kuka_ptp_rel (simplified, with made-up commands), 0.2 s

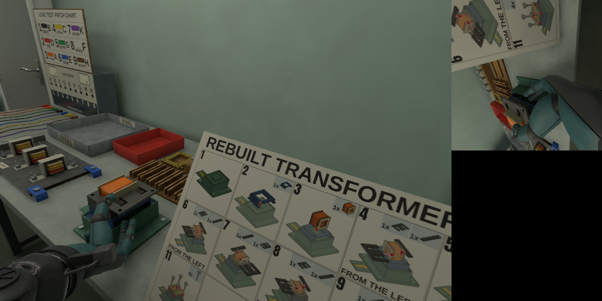R joints 43 77 29 68 -68 68, 607 -236 100, 76 62 17, 31 -11 -95, 60, tips 15 10 122, 24 85 123, 7 85 123, -9 32 79, -18 32 70. Torso joints 633. Base. Camera 416 -563 402, 79 45 -42, 53 -84 8

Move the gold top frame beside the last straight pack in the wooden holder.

PTP_REL {A1 1.68, A2 0.75, A3 5.5, A4 -1.29, A5 -2.29, A6 -2.82}
GRIP(60.2)
